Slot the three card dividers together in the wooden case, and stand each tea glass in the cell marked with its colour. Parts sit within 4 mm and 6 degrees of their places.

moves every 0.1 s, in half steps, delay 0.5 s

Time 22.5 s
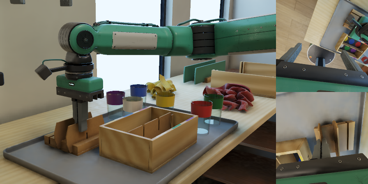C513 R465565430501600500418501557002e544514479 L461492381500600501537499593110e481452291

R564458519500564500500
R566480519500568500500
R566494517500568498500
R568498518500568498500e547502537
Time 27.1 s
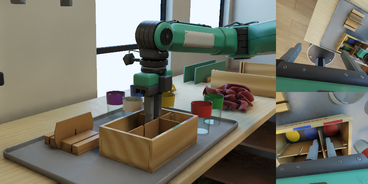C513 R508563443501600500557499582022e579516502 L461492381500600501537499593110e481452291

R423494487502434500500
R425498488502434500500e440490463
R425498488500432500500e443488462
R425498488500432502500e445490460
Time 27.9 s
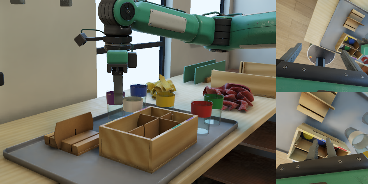C513 R485550440502600501489500599022e561509494 L461492381500600501537499593110e481452291

R445502490502450502500
R463504493500464500500
R480506497500480500500
R492504499
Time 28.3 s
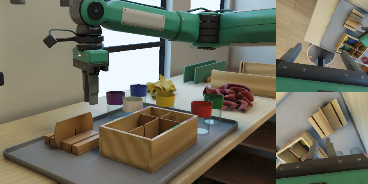C513 R468550438502600500442501582022e549506485 L461492381500600501537499593110e481452291

R500500500500498502500
hold
hold
R502510498
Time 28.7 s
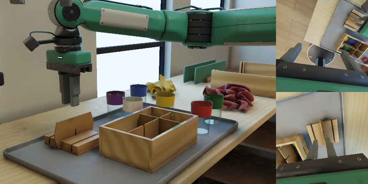C513 R457551436502600500419501559022e541505477 L461492381500600501537499593110e481452291

R502524498
R502544498
R502556500502500500500
R504552501
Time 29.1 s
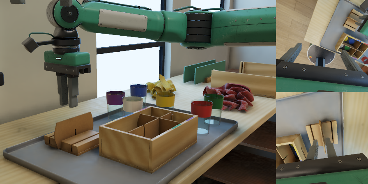C513 R457552436501600500418501557022e540505476 L461492381500600501537499593110e481452291

R502532500
R502514498
R502502498
hold
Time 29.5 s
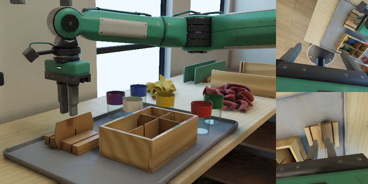C513 R457559436501600501418501557022e540508476 L461492381500600501537499593110e481452291

hold
hold
hold
hold
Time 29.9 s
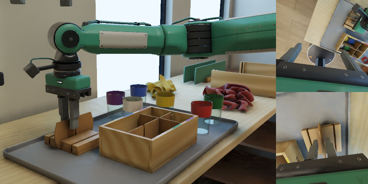C513 R457565436501600501418500557022e541513475 L461492381500600501537499593110e481452291

hold
R502498500500500500478
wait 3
R502490500e496490497
R502478500
R504456499500504500500
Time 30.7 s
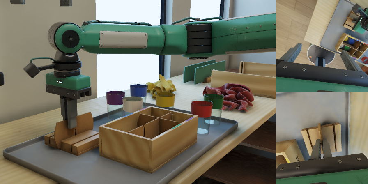C513 R457565436501600501418500557002e541513475 L461492381500600501537499593110e481452291

R508432497500508500500
R523420495500522500500
R544426492500542500500
R560448492500558500500e522486527
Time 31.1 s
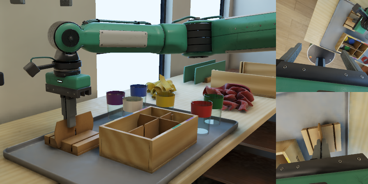C513 R457564436501600501418500557002e541512476 L461492381500600501537499593110e481452291

R564470491500566500500e528494530
R566488489498568498500e528504528
R566496489498568498500
R564498489500568500500
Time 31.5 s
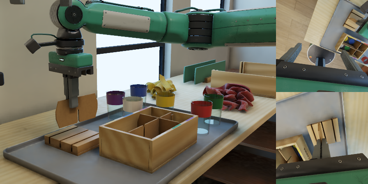C513 R460550435501600501426500567002e541506477 L461492381500600501537499593110e481452291

R564500489500568500500
R564500489498568500500
R564500489498568498500
R562500490500566498500e528506520
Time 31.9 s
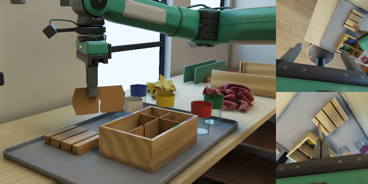C513 R473545434501600501466500594002e548504484 L461492381500600501537499593110e481452291

R556502492500560500500e528496520
R546504490500548500500e522486517
R531506492500532500500e514482512
R517504496500518500500e509490507
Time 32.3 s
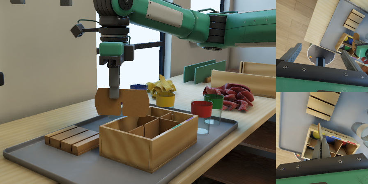C513 R487545431501600500516500599002e555507490 L461492381500600501537499593110e481452291

hold
hold
R502498498
hold
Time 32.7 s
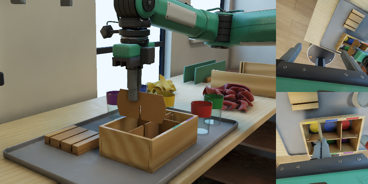C513 R498546430501600500553499585002e561507494 L461492381500600501537499593110e481452291

hold
R502506498
R502516498
R502526498
R502534498
R502546498
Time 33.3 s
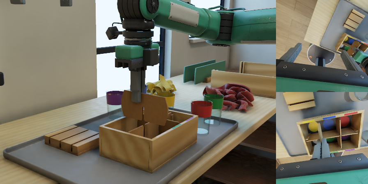C513 R499546429501600500557499582002e562505495 L461492381500600501537499593110e481452291

R502556500
R502556500
R502546500
R502532498
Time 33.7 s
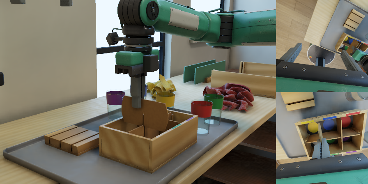C513 R499551429501600500557499582002e563507495 L461492381500600501537499593110e481452291

R502522498
hold
hold
R502498498
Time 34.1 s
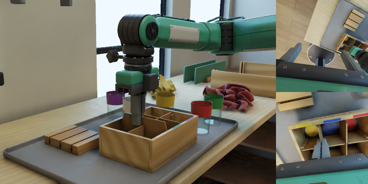C513 R499562429501600500557499582002e564512495 L461492381500600501537499593110e481452291

hold
hold
hold
R502498500500500500540
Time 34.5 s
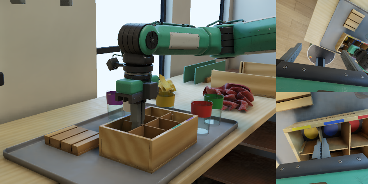C513 R499565429501600500557499582002e564515495 L461492381500600501537499593110e481452291

R502498500500500500540
R500498498500500500540
R500498498500500500538
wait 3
R502490498
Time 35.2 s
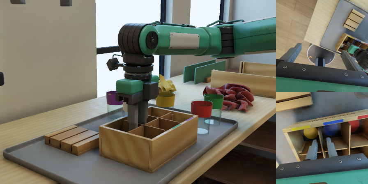C513 R499565429501600500557499582036e564515495 L461492381500600501537499593110e481452291

R502480500
R502458502
R505436505500498500500
R513430526500488500500
R523440556500478500500
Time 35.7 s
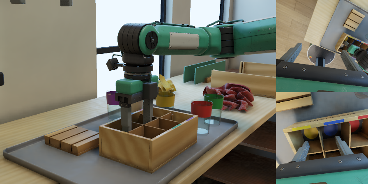C513 R499565429501600500557499582074e564515495 L461492381500600501537499593110e481452291

R528464577500470500500
R533486585500466500500
R533498585500464500500e570488532
R533500585500466500500
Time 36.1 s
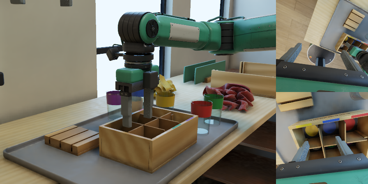C513 R499557430501600500557499582074e564511496 L461492381500600501537499593110e481452291

R533498585502466500500
R533498585502464500500
R533498585500464500500
R533500585500466500500
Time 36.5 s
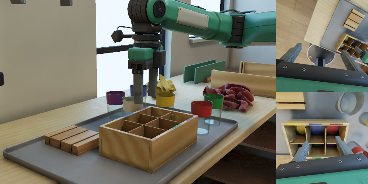C513 R505549445501600500539500592074e576507503 L461492381500600501537499593110e481452291

R529500581502468500500
R527500570502470500500
R519502549500478500500
R514506530500486500500
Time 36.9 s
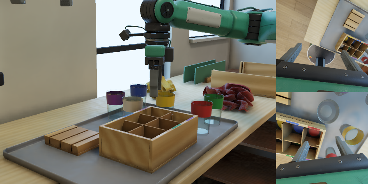C513 R512549464501600500513500599074e592505508 L461492381500600501537499593110e481452291

R506504513
hold
hold
hold
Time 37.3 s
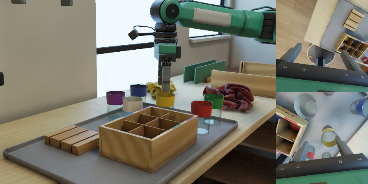C513 R518549481501600500489500599074e605504511 L461492381500600501537499593110e481452291

hold
hold
R501498496
hold
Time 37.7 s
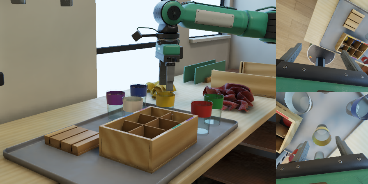C513 R519550486501600499483501599074e609504511 L461492381500600501537499593110e481452291

R501498496
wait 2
R502506498
R502514498
R500526498
R500536498e498504500
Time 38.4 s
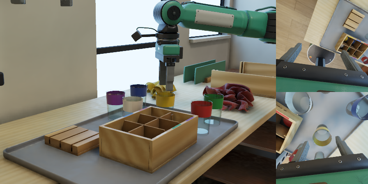C513 R519550485501600500483501599074e608504511 L461492381500600501537499593110e481452291

R502532498
R502518498
R501508496
hold
R500498498
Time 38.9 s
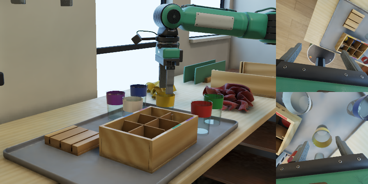C513 R519554485501600500483500599074e608505511 L461492381500600501537499593110e481452291

hold
R502498498500500500480
hold
hold
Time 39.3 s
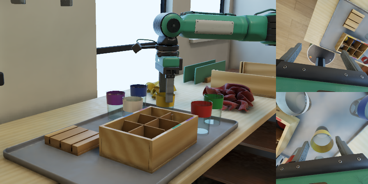C513 R519559485501600500483501599074e609506511 L461492381500600501537499593110e481452291

hold
R500498498502500500493
hold
R500496498
R500484498
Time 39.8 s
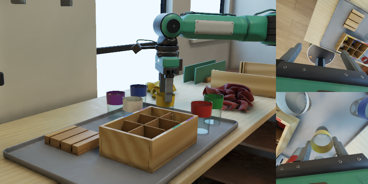C513 R519559485501600499483501599058e609506511 L461492381500600501537499593110e481452291

R501466496
R499440490
R494416483
R487406464
R477408444
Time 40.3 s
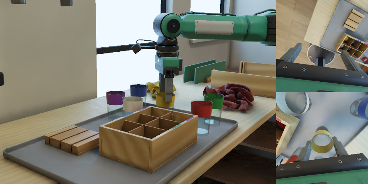C513 R519559485501600500483500599058e609506511 L461492381500600501537499593110e481452291

R466430425
R458450409e417482485
R455472399
R456486397
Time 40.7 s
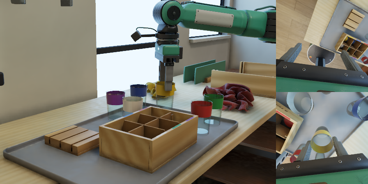C513 R519548484501600500483500599058e607503511 L461492381500600500537499593110e481452291

R454494395e408492467
R454498395e412474462 Le498500502
R454500397e411474455
R455500399e414488452
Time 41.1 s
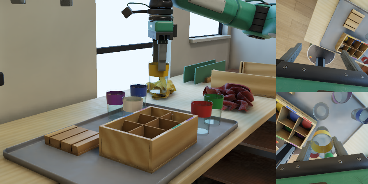C513 R512533469501600500483500599058e593499509 L461492381500600500537499593110e481452291

R459510405e420504451
R465520418e434508454
R477526446
R491524475
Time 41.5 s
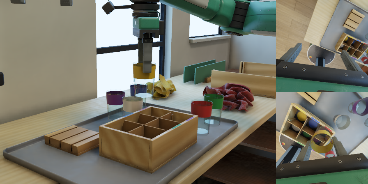C513 R501531447501600501483500599058e573496502 L461492381500600501537499593110e481452291

R499512494
hold
hold
hold
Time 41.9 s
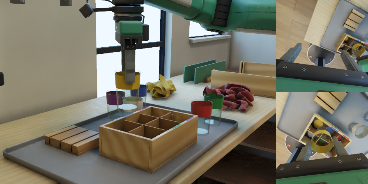C513 R492534427501600501483499599058e557495492 L461492381500600501537499593110e481452291

hold
hold
hold
R504498501
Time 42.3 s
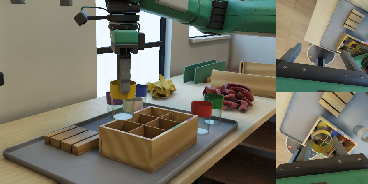C513 R491538424501600501483500599058e554496490 L461492381500600501537499593110e481452291

hold
R502498500
hold
hold
R502508498
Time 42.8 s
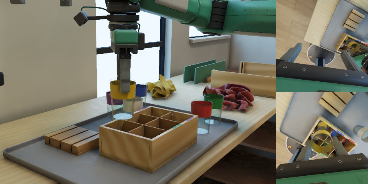C513 R491538424501600501483500599058e554496490 L461492381500600501537499593110e481452291

R502524498498500500500
R504546501
R504564501
R502568500
R502560500
R502542498
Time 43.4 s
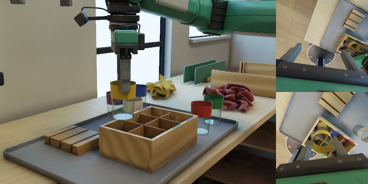C513 R491538425501600501483500599058e555497490 L461492381500600501537499593110e481452291

R502526498
R502508498
R502502498
hold
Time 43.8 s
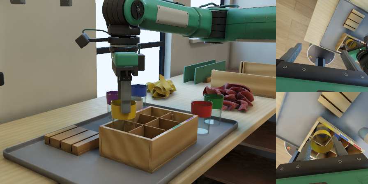C513 R491551425501600500483501599058e556504491 L461492381500600501537499593110e481452291

hold
R500500498500500500516
Re496494497
hold
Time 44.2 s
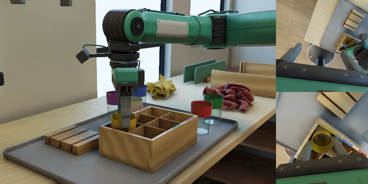C513 R491558425501600500483501599058e556507491 L461492381500600501537499593110e481452291

R502496500
R504490501
R502478500
R501464508
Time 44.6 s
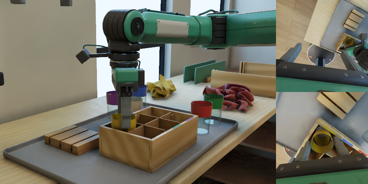C513 R491558425501600500483501599073e556507491 L461492381500600501537499593110e481452291

R498450526
R493454553
R488476585
R486494603
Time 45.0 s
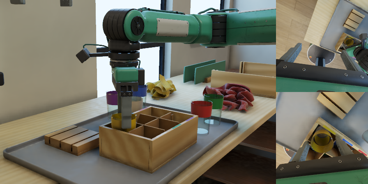C513 R491557425501600500483501599074e556506491 L461492381500600501537499593110e481452291

R485500609
R485498609502498500500e535494521
R485498607e526488516
R483498607
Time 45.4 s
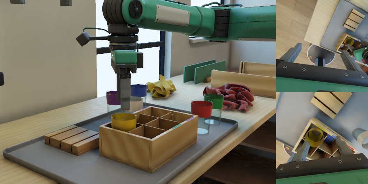C513 R490548433501600500483501599074e559502493 L461492381500600501537499593110e481452291

R483498605
R486498601
R487502595
R490506573
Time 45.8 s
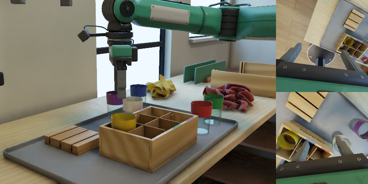C513 R486548457501600500482501598074e568502499 L461492381500600501537499593110e481452291

R494508546
R497508522
hold
hold
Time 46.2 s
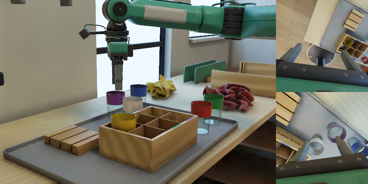C513 R483549480501600499482501598074e573501501 L461492381500600501537499593110e481452291

hold
R502496498
hold
R501496496
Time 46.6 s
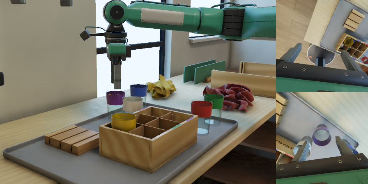C513 R481551489501600500482501598074e573502502 L461492381500600501537499593110e481452291

R501496496
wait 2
R502504498
R503514496
R501528496
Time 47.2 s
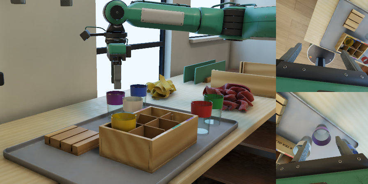C513 R481551489501600500482500598074e573501502 L461492381500600501537499593110e481452291

R500536498e498508498
R500532498e498506498
R502520498e498508498
Re496506497
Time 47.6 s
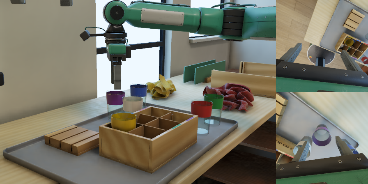C513 R481551489501600500482500598074e573502502 L461492381500600501537499593110e481452291

hold
R500496498
hold
hold
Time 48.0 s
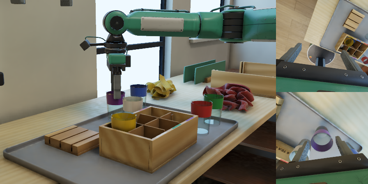C513 R481558489501600500482500598074e574503502 L461492381500600501537499593110e481452291

hold
R502498498500502500480
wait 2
R500498498500500500492
R500490498
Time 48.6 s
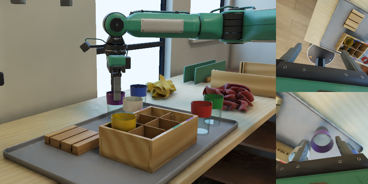C513 R481559489501600500482500598074e574504502 L461492381500600501537499593110e481452291

R502478498
R503452496
R505424495
R512404488
